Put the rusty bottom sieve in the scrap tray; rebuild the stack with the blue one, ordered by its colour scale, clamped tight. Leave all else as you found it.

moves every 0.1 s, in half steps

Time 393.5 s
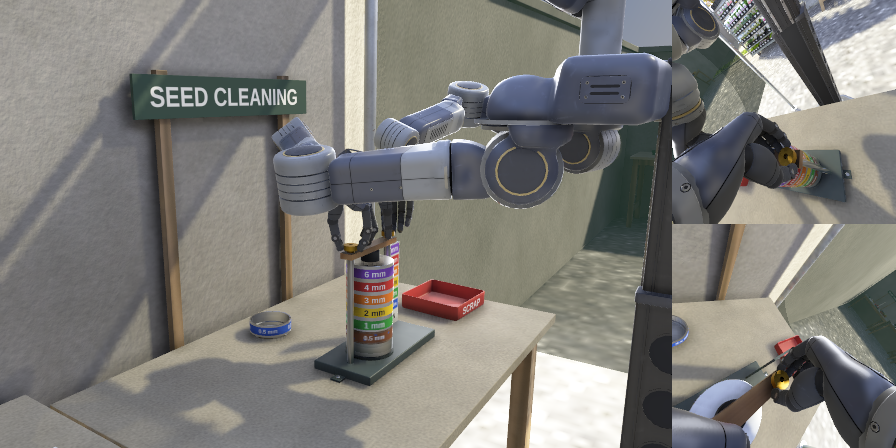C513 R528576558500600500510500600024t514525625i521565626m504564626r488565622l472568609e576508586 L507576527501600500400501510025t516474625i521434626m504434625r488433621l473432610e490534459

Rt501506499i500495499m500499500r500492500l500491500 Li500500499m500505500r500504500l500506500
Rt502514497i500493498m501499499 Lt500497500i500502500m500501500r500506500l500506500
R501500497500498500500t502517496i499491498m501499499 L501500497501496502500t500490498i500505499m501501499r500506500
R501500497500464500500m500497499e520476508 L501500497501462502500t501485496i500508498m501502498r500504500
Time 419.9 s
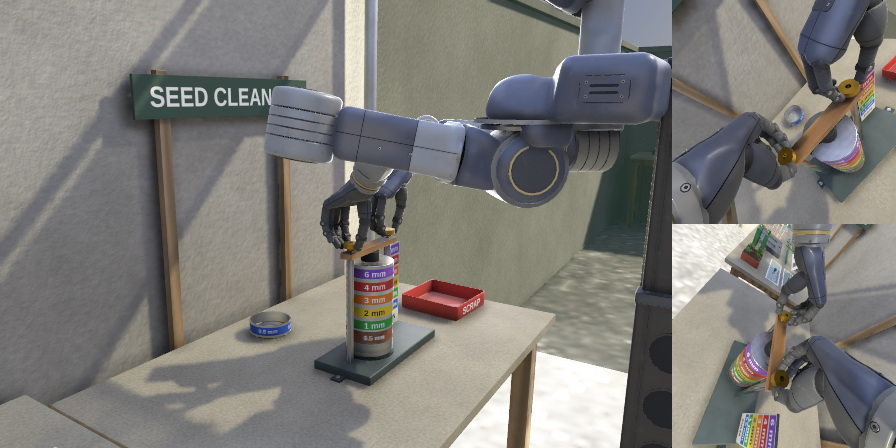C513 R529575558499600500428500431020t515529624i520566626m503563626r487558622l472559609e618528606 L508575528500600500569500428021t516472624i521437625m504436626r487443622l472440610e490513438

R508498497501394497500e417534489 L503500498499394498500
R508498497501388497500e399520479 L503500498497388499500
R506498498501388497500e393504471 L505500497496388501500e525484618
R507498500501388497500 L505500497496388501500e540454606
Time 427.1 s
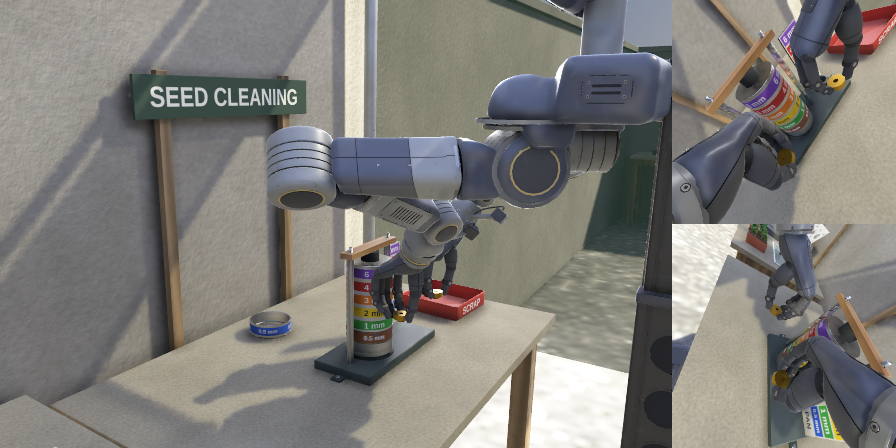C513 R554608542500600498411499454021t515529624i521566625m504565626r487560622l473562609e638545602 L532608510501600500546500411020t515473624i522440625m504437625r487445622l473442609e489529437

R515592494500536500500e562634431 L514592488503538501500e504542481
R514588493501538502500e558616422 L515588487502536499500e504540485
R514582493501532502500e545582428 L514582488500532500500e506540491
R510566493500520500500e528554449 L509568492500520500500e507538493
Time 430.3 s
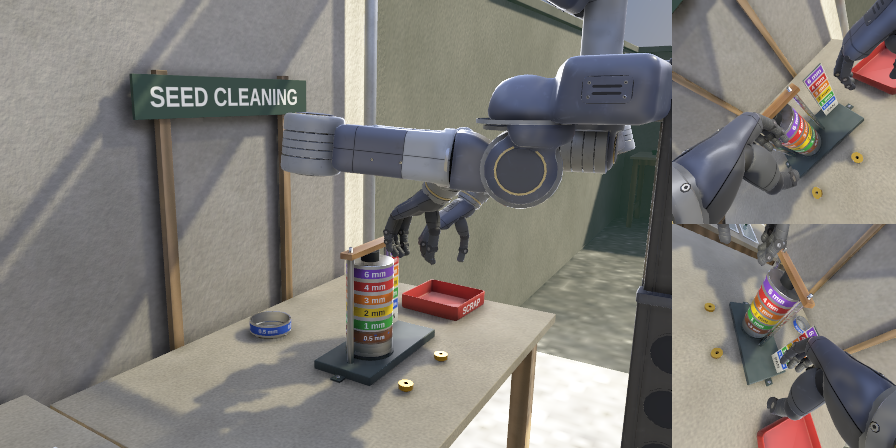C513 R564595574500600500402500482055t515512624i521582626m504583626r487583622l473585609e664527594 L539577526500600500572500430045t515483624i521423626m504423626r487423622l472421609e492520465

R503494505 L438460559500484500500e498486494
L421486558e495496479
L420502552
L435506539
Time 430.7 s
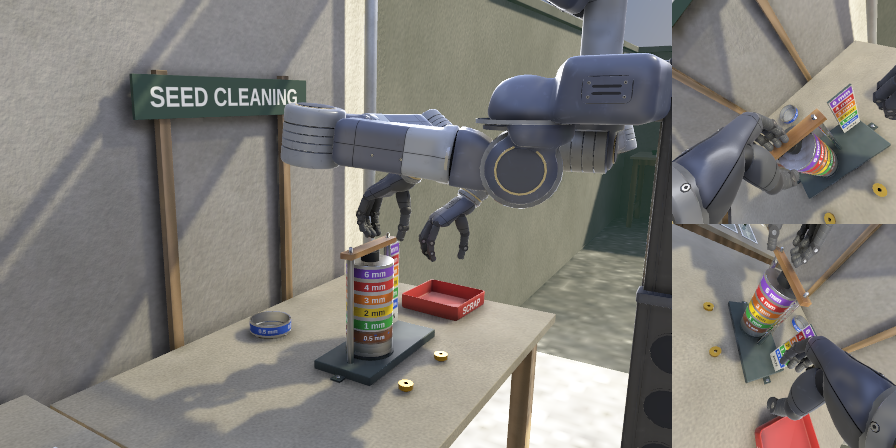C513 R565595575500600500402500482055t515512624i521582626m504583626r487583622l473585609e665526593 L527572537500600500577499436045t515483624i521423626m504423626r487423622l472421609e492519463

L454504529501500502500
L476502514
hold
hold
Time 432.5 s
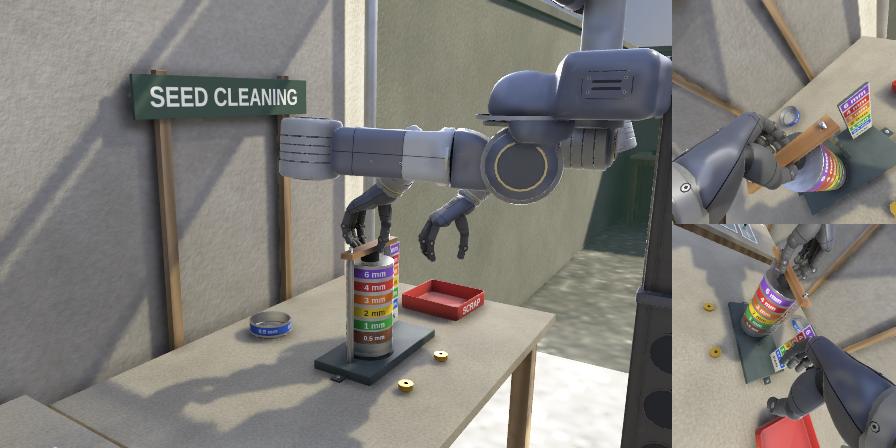C513 R565595575500600500402500482055t515512624i521582626m504583626r487583622l473585609e665526593 L518580542500600500577500436030t515476625i521431626m504431626r487431622l472428609e491523462

L501498497t500494500i500501500m500500499r500506500l501505500
Lt500494499i500505499m500503499r500506500l500507500
Lt501483495i500510497m500505498
Lt503474490i500516495m500508497r501505498
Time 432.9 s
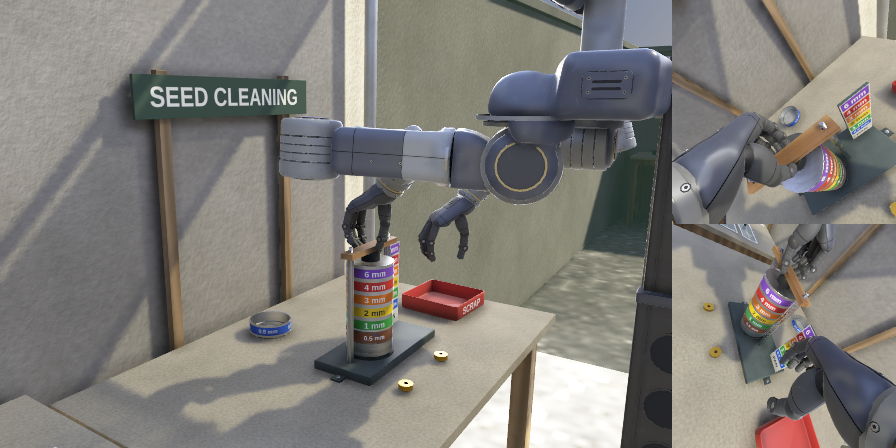C513 R565595575500600500402500482055t515512624i521582626m504583626r487583622l473585609e665526593 L518580542500600500577500436024t515472625i521433626m504434625r487436623l472436609e491523462

Lt503471488i499517494m501508497r501507497
Lt503471489i499517494m501508497l500502500
Lr500506498
Li500517495
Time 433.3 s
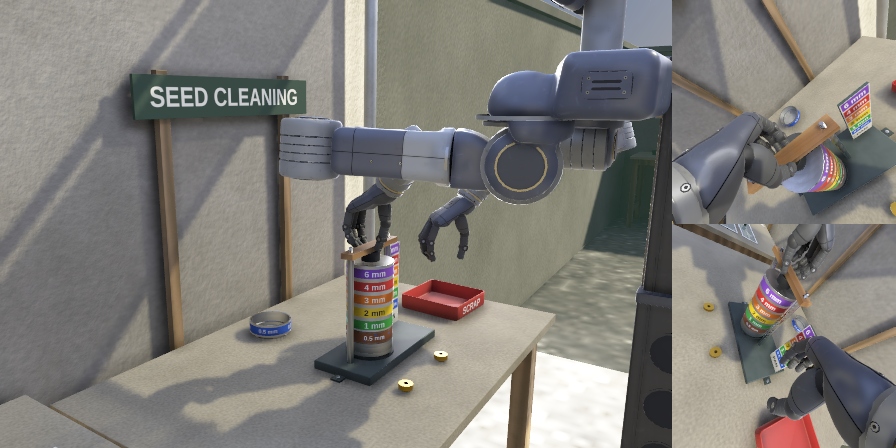C513 R565595575500600500402500482055t515512624i521582626m504583626r487583622l473585609e665526593 L518580542500600500577500436022t515472624i521434625m504435625r487437622l472439609e491523462

hold
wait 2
L501496497
R499498496 L501492497
R494490495 L501482497
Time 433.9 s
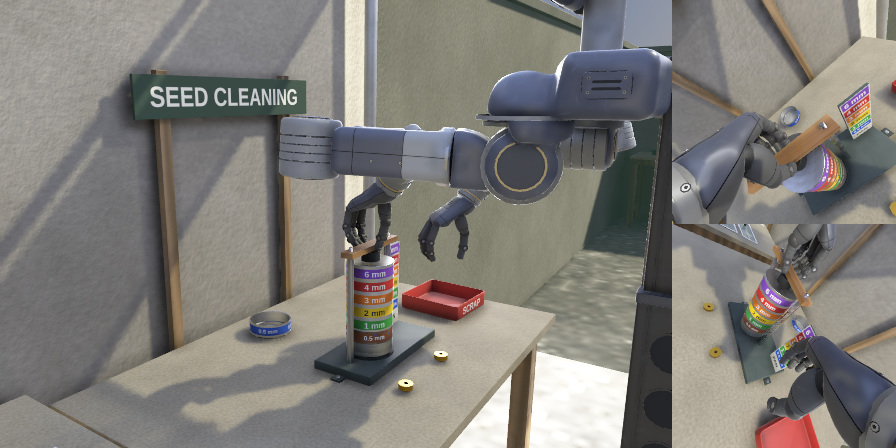C513 R564595574500600500402500482055t515512624i521582626m504583626r487583622l473585609e664526593 L518579542500600500577500436022t515472624i521434626m504435625r487437622l472439609e491523462

R486482490 L501472497
R479478487 L501466497
R475476488500502500500 L504466495
R472472488500508500500 L522472483e502482499
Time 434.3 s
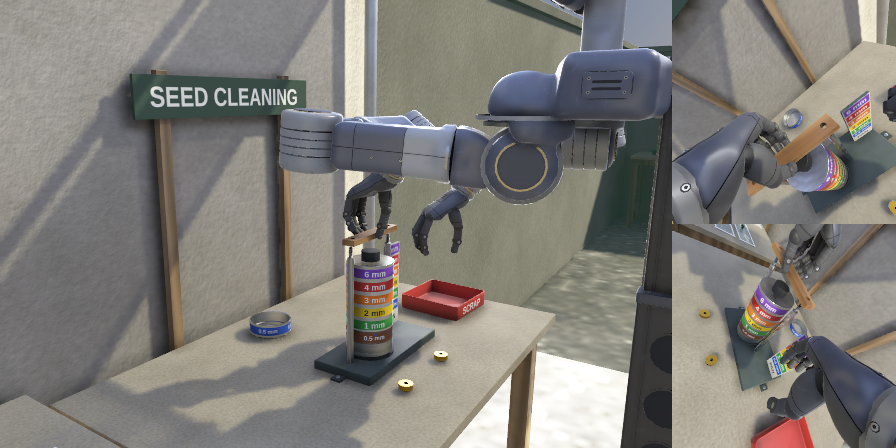C513 R559590573500600500401500484055t515512624i521582626m504583626r487583622l473585609e660524596 L519572542500600500577500436022t516472624i521434626m504435625r487437622l472439609e491520462

R468466485500514500500e461476517 L544480468e502480503
R465460480500518500500e451468521 L567488452e506486513
R458454478501520502500e443468522 L583494441e506494523
R446448471501526502500e422466524 L585514437e509502535
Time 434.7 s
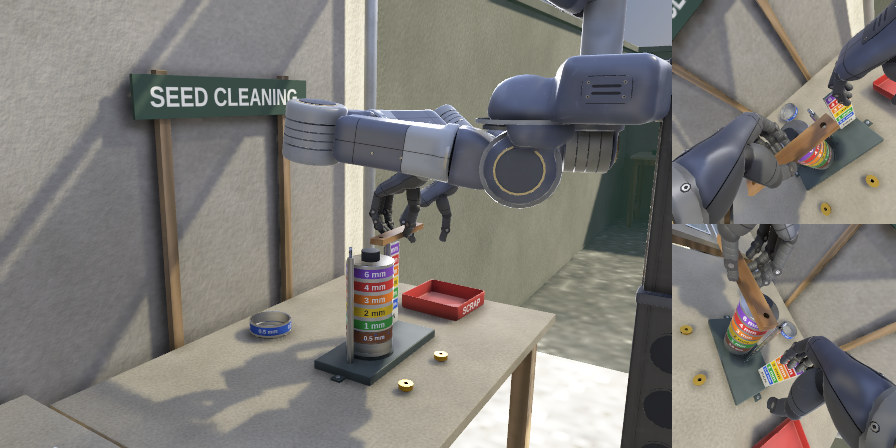C513 R552582569500600500400500495055t515512624i521582626m504583626r487583622l473585609e650518600 L532570533500600500577500436022t516472624i521434626m504435625r487437622l472439609e492517465

R436444466500532500500e400480527 L580536443e512512545
R425450454500536500500e372494525 L562566456t501471489m500507498r501505498e510530547
R419462441500536500500e350506518 L544590468e513546544
R418478430500534500500e336512500 L532602476e513554540
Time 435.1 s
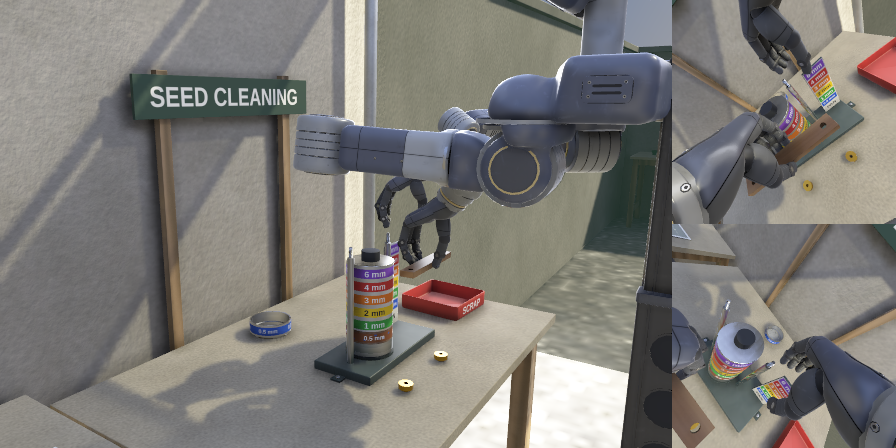C513 R537572561500600500402500520055t515512624i521582626m504583626r487583622l473585609e623516605 L545583524500600500577500436022t516472624i521434626m504435625r487437622l472439609e496523475

R423494422500530500500e340504481 L529604478e516558530
R431506424500518500500e361498466 L529602478e516560530
R439516432e390504463 L530602477e520564530
R458528453e430514472 L530604480e524566525
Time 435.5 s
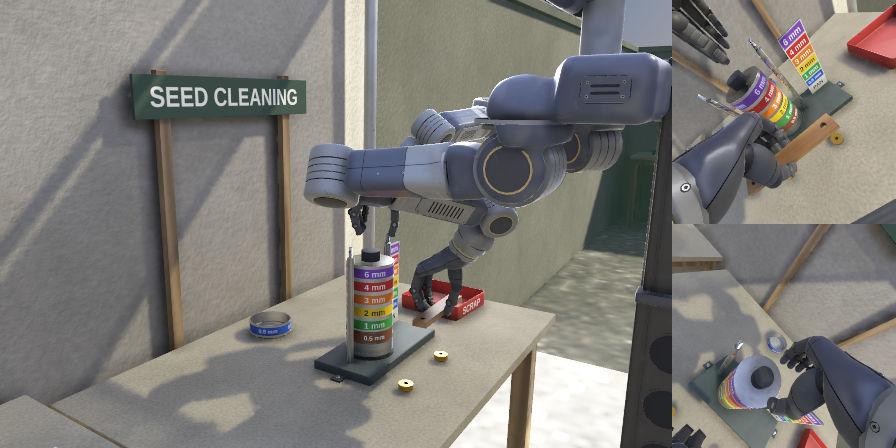C513 R520574544501600500406501534055t515512624i521582626m504583626r487583622l473585609e593516599 L552609519500600500577500436022t516472624i521434626m504435625r488437622l472439609e500536483

R480534475 L528602481e525566519
R495522489499500503500 L526598485e527564515
L523590487500502500500t500471489e523556509
R502500499 L515572490e518540505
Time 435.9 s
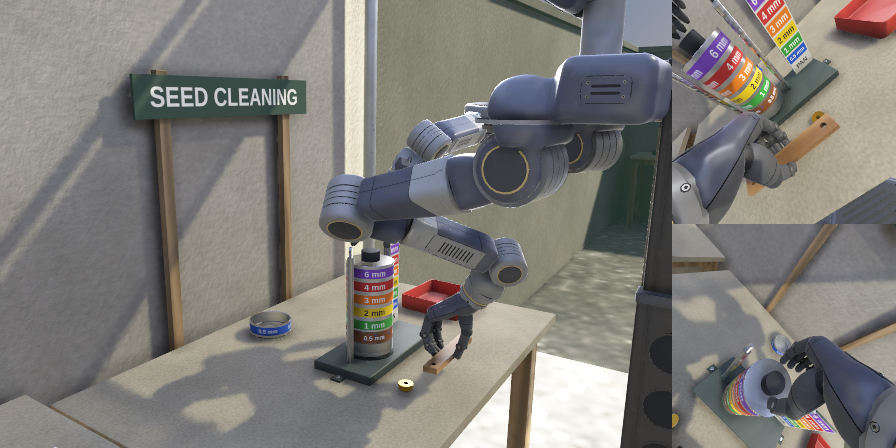C513 R518578542500600500406500534055t515512624i521582626m504583626r487583622l473585609e588519597 L557630516500600500576500435022t516472624i521434626m504435625r488437622l472439609e506550486

L509550492e514526503
L504526495
hold
hold
hold
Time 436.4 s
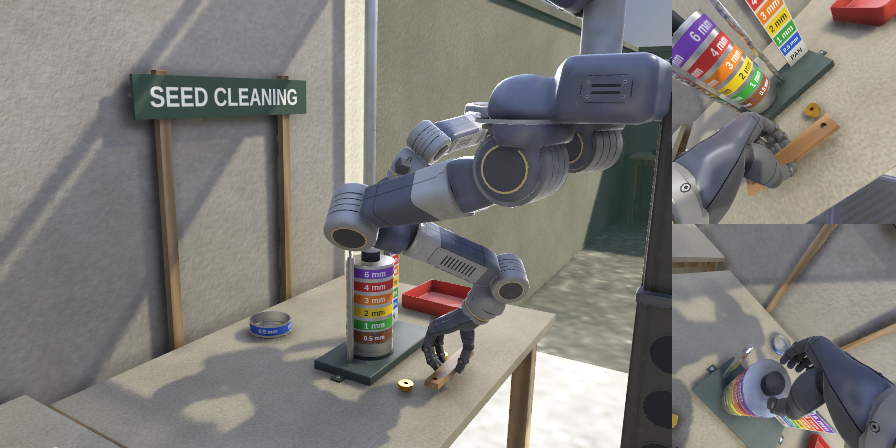C513 R518578542500600500406500534055t515512624i521582626m504583626r487583622l473585609e589519597 L557635515500600500576500435022t516472624i521434626m504435625r488437622l472439609e508554487

hold
hold
R502498499 L500498500
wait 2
R503498498
hold
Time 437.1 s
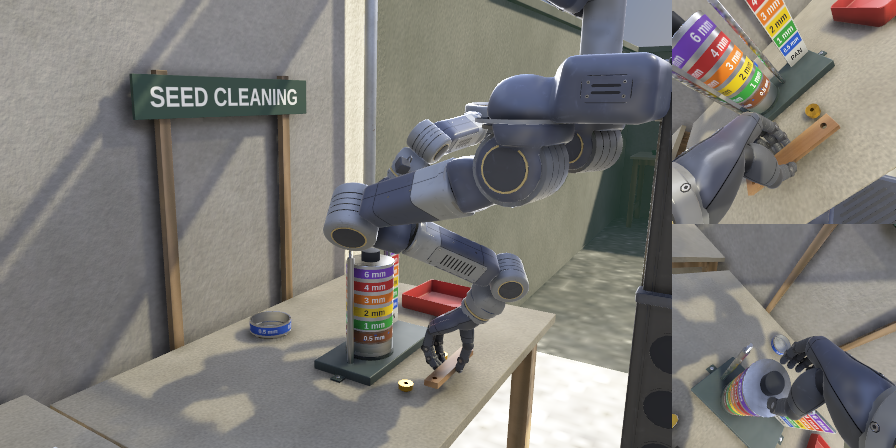C513 R518578542500600500406500534055t515512624i521582626m504583626r487583622l473585609e589519597 L557635516500600500576500435022t516472624i521434626m504435625r488437622l472439609e508554487

R502502499 L502502499
R503516498 L501518497502502499500
R502530496t500506500i500496500m500496500r500496500l500496500 L501532497503504498500
R502532496t500507500i500495500m500495500r500495500l500495500 L501532497t499472489
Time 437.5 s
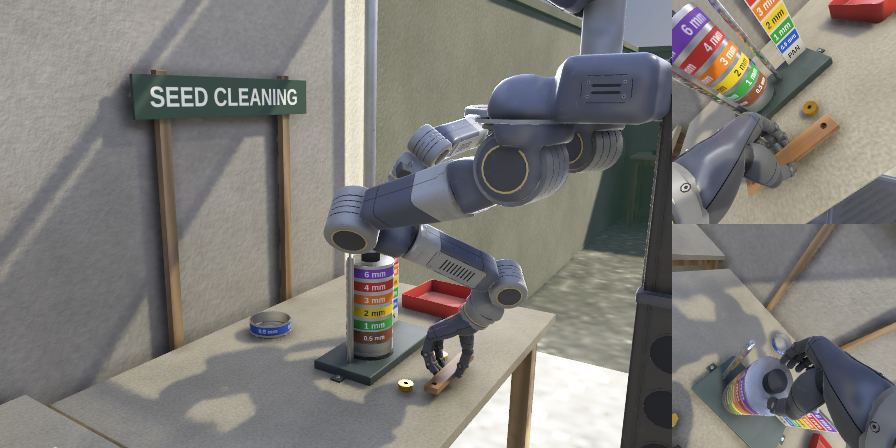C513 R518581542500600500406500534054t515513624i521581626m504582626r487583622l473584609e589521597 L557639515501600501576500434022t516472624i521434626m504435625r488437622l472439609e508556486

R502524496i500495500m500495500r500495500 L501522497t499478493i499513496m500506498r501503499
R503514498t500504500i500494500m500495500r500495500l500496500 L502510499t500492498i500504499m500502499r500501500
Rt500504500i500494500m500494500r500494500l500496500 Lt501501500i500499500m500499500r500499500l500499500e502494506
Ri500494500m500495500r500494500l500496500 Lt501502500i500497500m500498500r500498500l500497500
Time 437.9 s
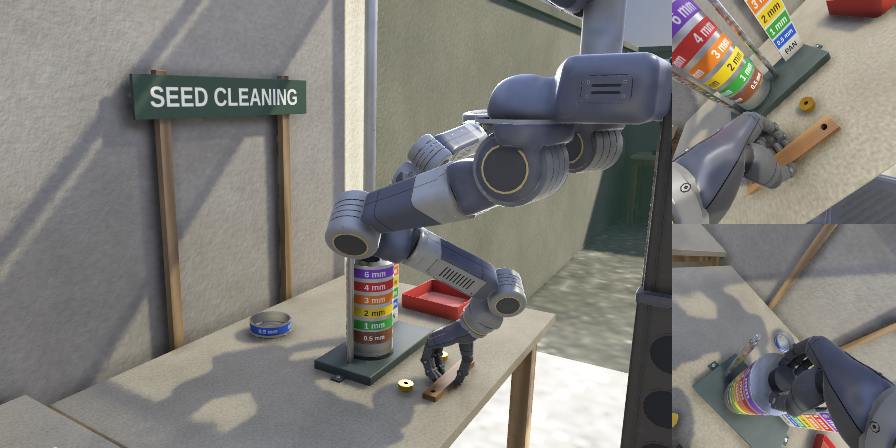C513 R518585542500600500406500534040t515519624i521574626m504575626r487576622l473578609e588523598 L557641515501600501575500434024t515473625i521434626m504434625r488436622l472439609e509557486

Rt500504500i500499500m500494500r500494500l500496500 L500500500t500503500i500496500m500497500r500497500l500496500
Rt500504500m500494500r500494500l500496500 L502494499t500504500i500495500m500496500r500496500l500495500
Rt500504500m500499500r500494500l500495500 L501488497t500511500i500488500m500489500r500488500l500486500
Rt500505499i500494499m500498499l500493500 L501484497t500509500i500492500m500491500l500486500
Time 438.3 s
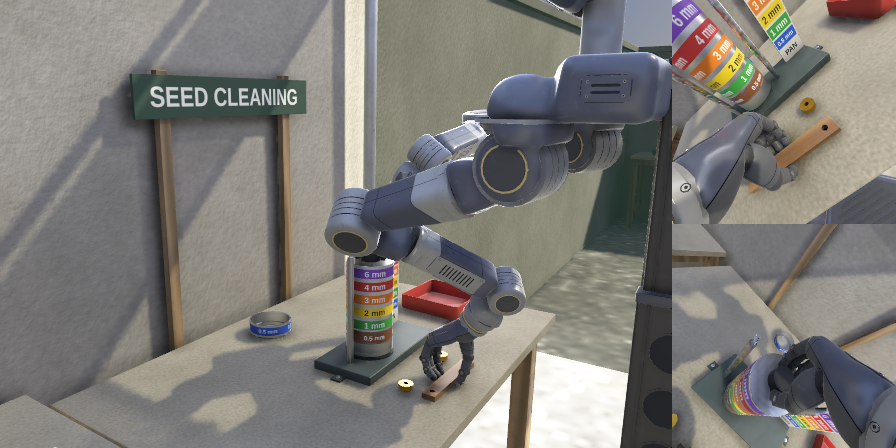C513 R518585542500600500406500534035t515522625i521574626m504572626r487568622l473573609e588523598 L557640515501600501575500434036t515478625i521427626m504429625r488430622l472432609e509556486

Rt501516496i499488498m500495498 L502484499t500506500i500496500l500489500
Rt502525492i499483496m500491497 L502484499t500501500
Rt501519495i499487497m500492498 L502482499
Rt501517496 L502480499l501499500
